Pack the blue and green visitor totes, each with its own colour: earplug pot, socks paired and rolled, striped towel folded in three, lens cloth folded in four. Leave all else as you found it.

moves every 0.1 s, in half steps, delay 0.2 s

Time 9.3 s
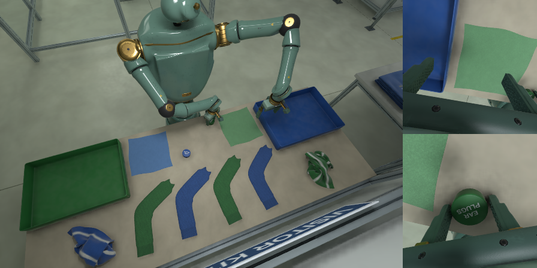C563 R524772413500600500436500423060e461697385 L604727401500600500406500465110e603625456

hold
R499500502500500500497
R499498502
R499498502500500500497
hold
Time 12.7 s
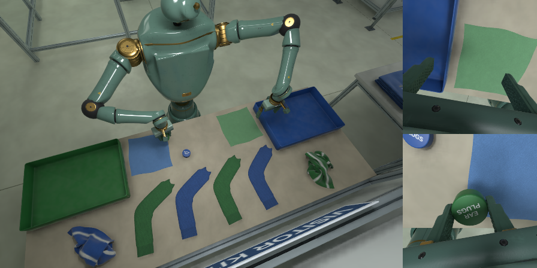C563 R450749369501600500415501447051e381673368 L604727401500600500406500465110e603625456

R404500477500510500500
R403500478500510500500
R404500477499510502500
R404500477499510502500
R404500477500510500500
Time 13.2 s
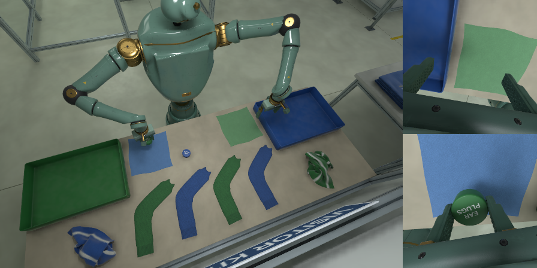C563 R426749363500600500411501454051e361666382 L604727401500600500406500465110e603625456

R404498477500510500500
R404498477500510500500
R404500477502510501500
R404502477
R404506477499504502500
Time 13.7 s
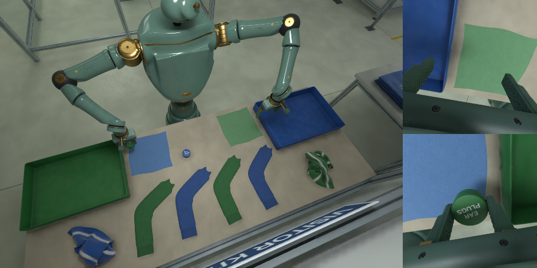C563 R401749357500600500407500462051e350659396 L604727401500600500406500465110e603625456

R405508480
R408510482
R415514483
R434526484500502500500
R453538489
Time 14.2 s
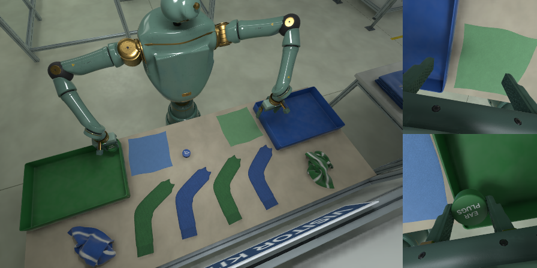C563 R376751351500600500406500466051e346656403 L604727401500600500406500465110e603625456

R475550493
R491558498
R499556502
R499548502
R500536500
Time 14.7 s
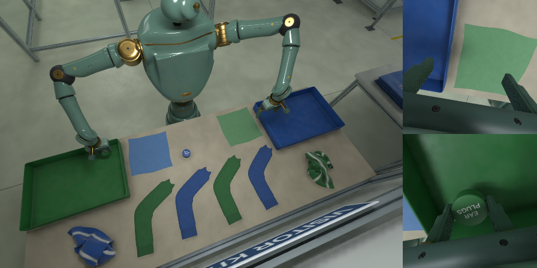C563 R365761348500600500406500466051e348659400 L604727401500600500406500465110e603625456

R500528500
R500518500
R502512501
hold
hold
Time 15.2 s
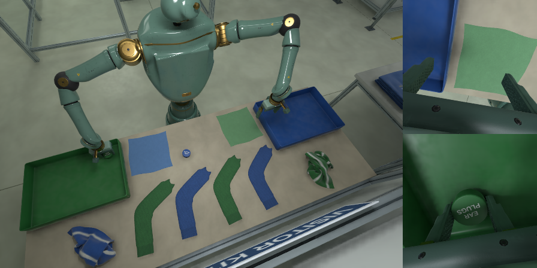C563 R365771348500600500406500466051e351664396 L604727401500600500406500465110e603625456

hold
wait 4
R499502502500500500519
hold
hold
R500498500
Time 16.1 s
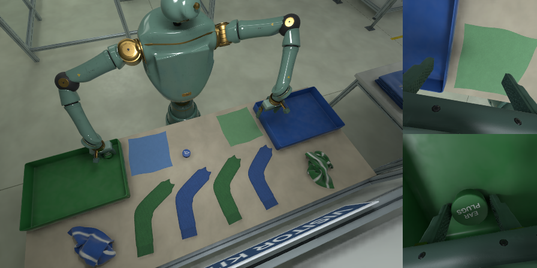C563 R365772348500600500406500466070e351664396 L604727401500600500406500465110e603625456

R500496500
R500488500
R500476500
R501456498
R501438498
R502426497
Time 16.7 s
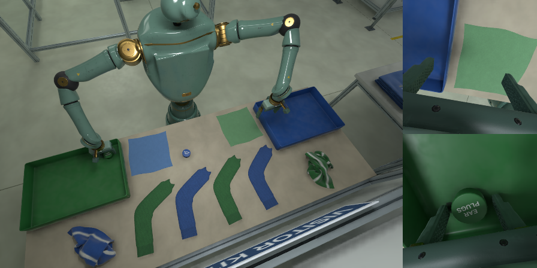C563 R365769348500600500406500466070e350663397 L604727401500600500406500465110e603625456

R508422493498500499503
R522426484494500498500
R538430476491500495497
R554434469486498495500
R564436463483498492497
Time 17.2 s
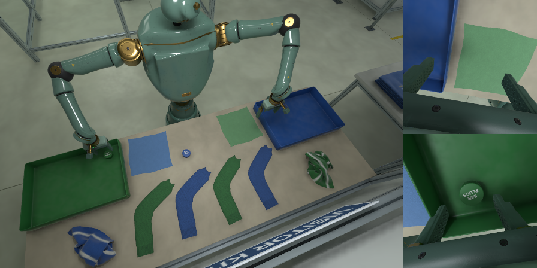C563 R367751346500600498406499466073e346655403 L604727401500600500406500465110e603625456

R566436460480500493500
R565436462482500494497
R565436462482500494500
R566438460483500492497
R569436460482500491500
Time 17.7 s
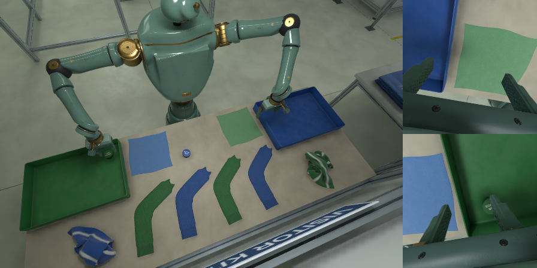C563 R383734337506598483406499466064e346653404 L604727401500600500406500465110e603625456

R568436461480500493497
R565436462480500493500
R561440464482500494497
R548452471486500495500
R533468480491500495497
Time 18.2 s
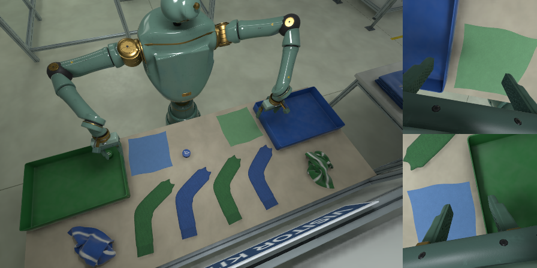C563 R400718327512594467406500466058e348654399 L604727401500600500406500465110e603625456

R517484491
hold
hold
hold
hold
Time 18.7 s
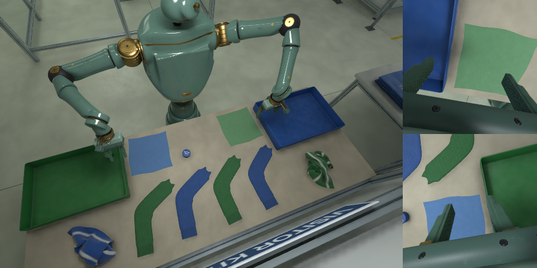C563 R408711322515591461406500466052e350655396 L604727401500600500406500465110e603625456

R499498502499500502503 L504498505500498500500
L511494511500492500500
R500498500500500500497 L520490520501486498500
L526488528501482498500
L529486538500478500500e510504546
L531486544500472500500e512506557
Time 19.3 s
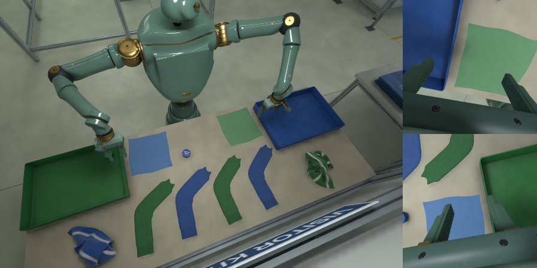C563 R408710322514591460406500466055e350655396 L606726403500600501408501461110e603624459

L531488552500468500500e509508560
R500500503 L527494556500464503500e508512562
L519500557501460506500e509522567
R499498502500500500503 L509506557501458508500e508530569
L497514553501458511500e507544566
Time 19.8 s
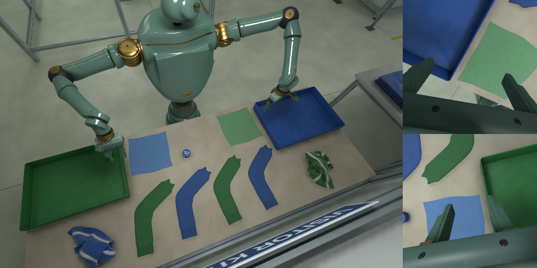C563 R408711322514591460406500466052e350655396 L613723415499600500421500438110e606626473

R500500500500500500497 L483522548502460514500e506554565
L468528536504462518500e505562556
R500500500 L452534523504466521500e504574541
L435538508503470522500e501586531
L422538490503476522500e502594517
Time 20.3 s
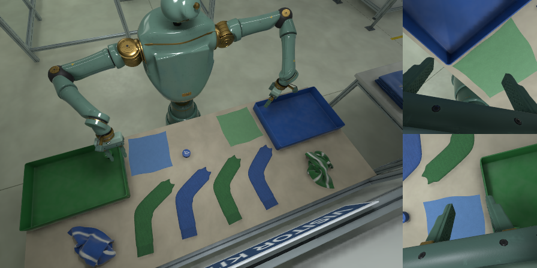C563 R408711322514591460406500466050e350655396 L611727427488599499449493414110e607638491

Re502498501 L411534472505482524500e501598498
L399528458506488522500e499598482
L393516443504494518500e497592458
L389508435503500515500e496580439
L386498428500508510500e494570420
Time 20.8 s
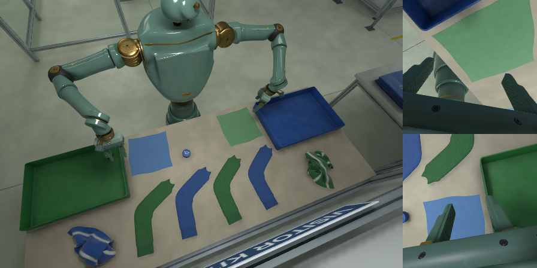C563 R408710322514591460406500466050e350655396 L590736423469595498470488405110e608661493

L386490422498516503500e490558404
L388484419492524497500e486544391
L391478416488530493500e480528381
L395474417483536487500e475512375
L400470420479538481500e469496376
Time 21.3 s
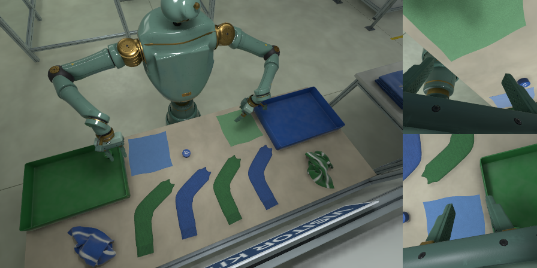C563 R408710322514591460406500466050e350655396 L561735404463593501461486409110e605679471

L408468427477540477500e465480378
L416464433477540475500e461468387
L425464443476538472500e456456396
L436464448476534472500e457448409
L447466457476530472500e457444421
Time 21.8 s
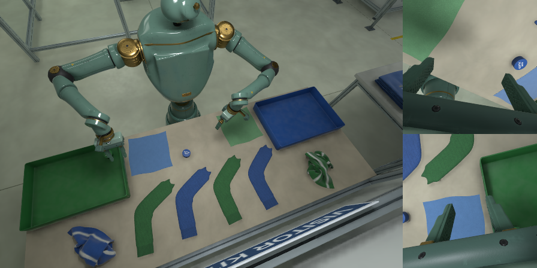C563 R408711322514591461406500466050e350655396 L536728384480598495430482431110e597677439

L458470463478528473500e457446434
L466472469479524474500e459448446
L474474475483520477500e463452456
L480478480485516481500e468458466
L485482483489512484500e472468474
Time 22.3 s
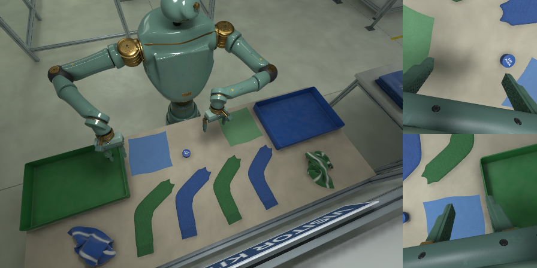C563 R408711322514591460406500466050e350655396 L523720372502598478411491456110e586663419

L491488488491510488500e481476483
L495492494495506494500
L497496498
hold
hold
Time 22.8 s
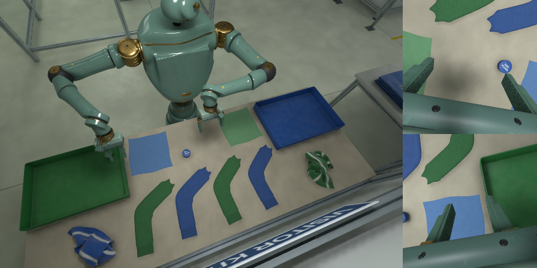C563 R408711322514591461406500466050e350655396 L519716368511594468406500466110e580655413

hold
R500502500 L500502503
R500512500e500514500 L500512503e500498497
R502526501e500532500 L500526500e499504492
R502542501e498544499 L501540498e499516489
R500552500e500548497 L500552500e500528487
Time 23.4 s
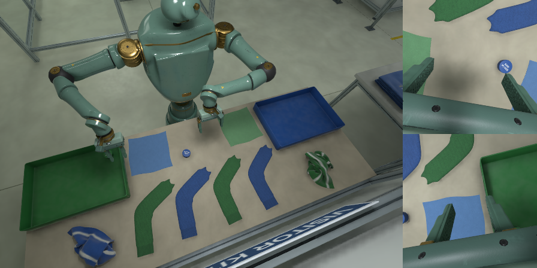C563 R408712322514591460406500466050e350656396 L519718368511594468406500466110e580655413

R498558499e500548497 L500558500e500534487
R499552502e500544497 L500550500e500534487
R500542500500500500500e500540497 L500542500e501530488
R502538501e500538497 L499538502e501528488
R500538500e500536497 L499540502e500528487
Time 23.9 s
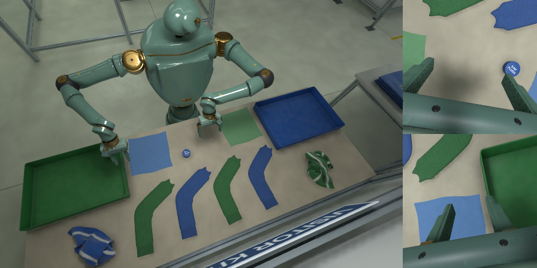C563 R408726322514591461406500466050e350668395 L519731368511594468406500466110e580662409

R499540502e498534499 L500540500e500528487
R499538502e498534499 L500538500e501528486
R502540501e498534499 L499540502e499526484
R500536500e498530499 L500536503e498520486
R500524500e499522502 L499524502e499508489
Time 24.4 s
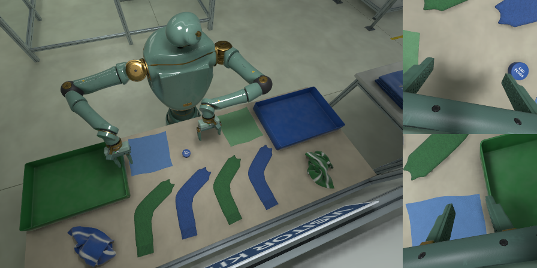C563 R408736322514591461406500466050e349677395 L519742368511594468406500466110e580669406

R500508503e499508502 Le496494492
Re499502502
R500500503500500500500 L502496501
R500500500 L502500501500500500500
hold
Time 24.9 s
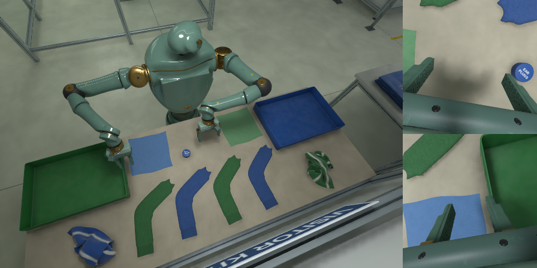C563 R408740322514591461406500466050e349681394 L519746368511594468406500466110e579671404

L497502500
L487502497503504500500
L475504491507510500492
L455506480512518501500
L439508474513526503494
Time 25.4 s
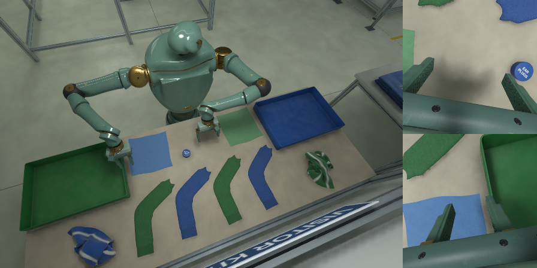C563 R408740322514591460406500466050e349681395 L517746368511595469405500468109e579671403

L431510472515528504500
L431510472518528503494
L431508472518530503500
L431510472516530502494
L434516474516528502500
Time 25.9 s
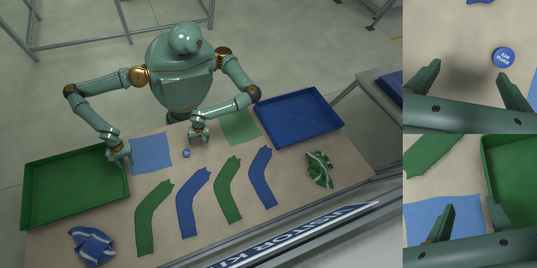C563 R408740322514591460406500466050e349681395 L501748361504598481401502490090e567676396

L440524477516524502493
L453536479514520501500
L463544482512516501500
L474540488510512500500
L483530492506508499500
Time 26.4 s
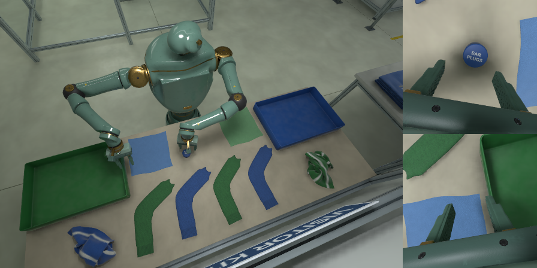C563 R408741322514591461406500466050e349681394 L486755354500600496401501512077e551684390

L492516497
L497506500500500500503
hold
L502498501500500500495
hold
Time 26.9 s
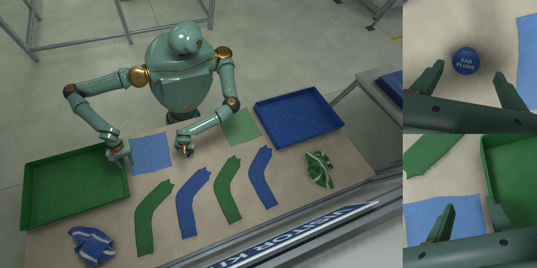C563 R408740322514591460406500466050e349681395 L483760353500600500401500517080e544690390

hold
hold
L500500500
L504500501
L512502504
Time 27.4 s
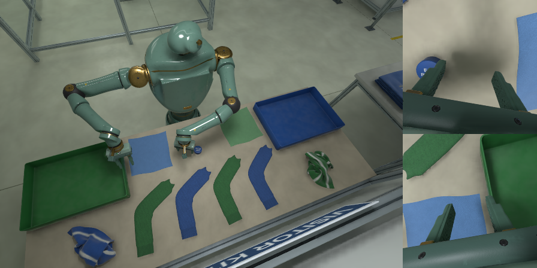C563 R408741322514591461406500466050e349681395 L483760353500600500402500517075e544690390

L525504509
L540508513
L549514515
L545522514
L531530512500500500500
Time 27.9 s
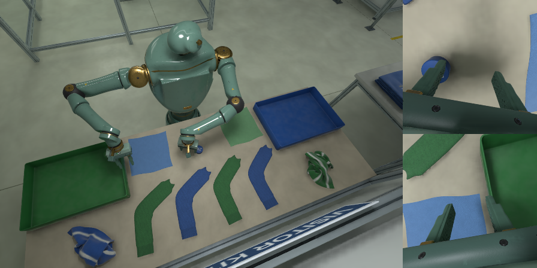C563 R408741322514591461406500466050e349681395 L489762355500600500402500517075e549690390

L515538507
L505540504
L502534501
L502538501
L502538501
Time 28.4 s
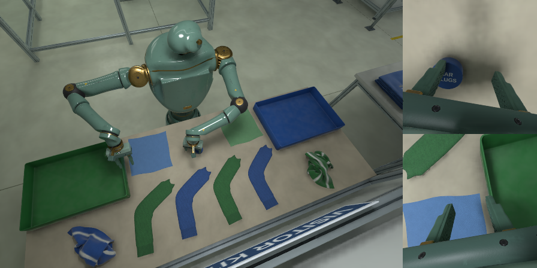C563 R408740323514591460406500466050e349681395 L495768356501600499402502517075e555694392

hold
L502502497500500503500
hold
hold
hold
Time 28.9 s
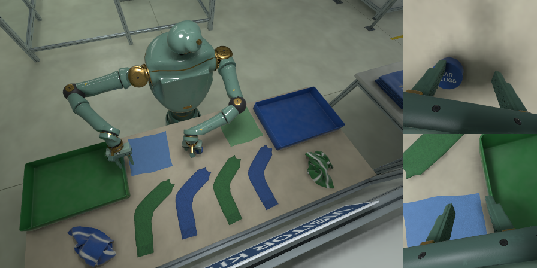C563 R408741322514591461406500466050e349682395 L495768356506600498402506517075e553693391

L499502502
hold
L499500502
L497494500502500504500
L499484502502500507505
L506476505502500507500
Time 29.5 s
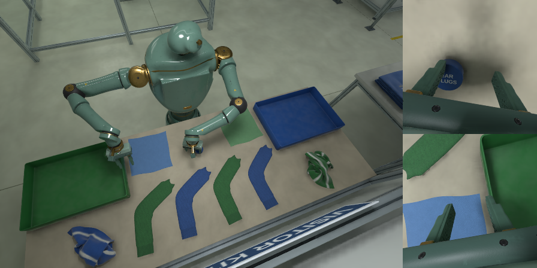C563 R408740322514591460406500466050e349681395 L495768356504600499402504517075e554693392

L514474511502500507520
L529482518
L539492522500500503510
L537496521
L526498515
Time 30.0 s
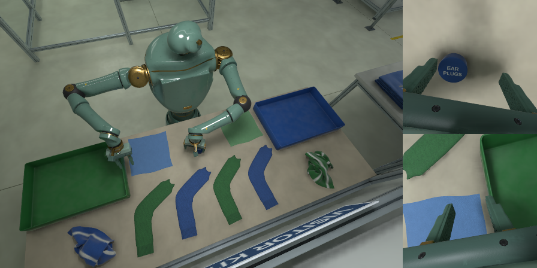C563 R408740322514591460406500466050e349681395 L498763358499600500401499517100e560691393

hold
L503500502
hold
hold
L500508500498500499494
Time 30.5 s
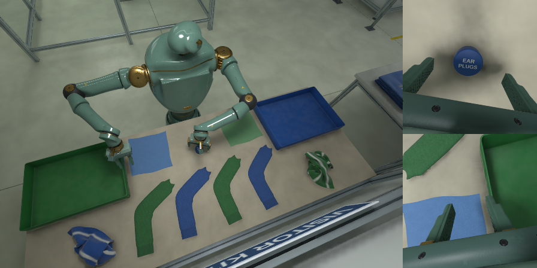C563 R408741322514591461406500466050e349681395 L504763361498600500402498517110e566690396

L501518498500502497481
L501532498
L502538497500500497494
L502536497
L501524498
L500512500
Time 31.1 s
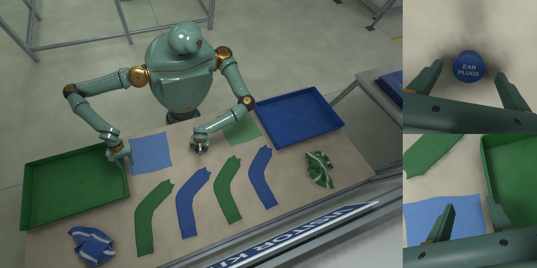C563 R408741322514591461406500466050e349681395 L504769360500600500402500518085e565694395

L500504500
hold
hold
L500498500500500500497
hold
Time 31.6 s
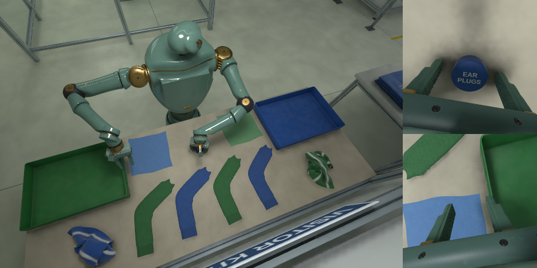C563 R408741322514591460406500466050e349681395 L504772360500600500402500518085e564696396

L499498502500500500497
L500500503
L502500501500500500497
hold
L500498500500500500497
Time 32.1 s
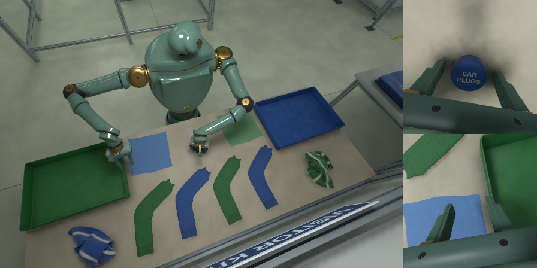C563 R408741322514591461406500466050e349681395 L504772360500600500402500518079e564696396

hold
L499500502500500500497
hold
L500500500500500500497
L500498500
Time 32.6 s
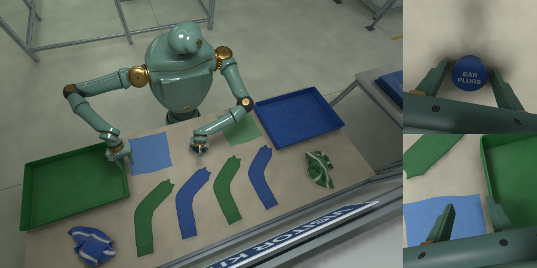C563 R408741322514591461406500466050e349681395 L504772360500600500402500518070e564696396

L499498502500500500497
hold
L502500501500500500497
hold
L500500500500500500497
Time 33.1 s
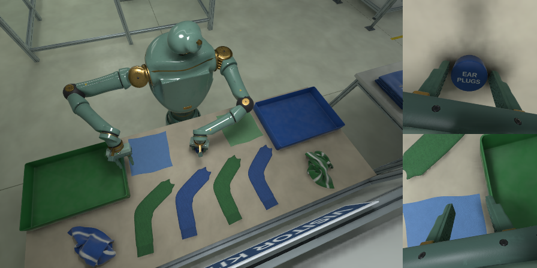C563 R408741322514591461406500466050e349681395 L504772360500600500402500518064e564696396

hold
L499498502500500500497
hold
L502498501500500500497
hold
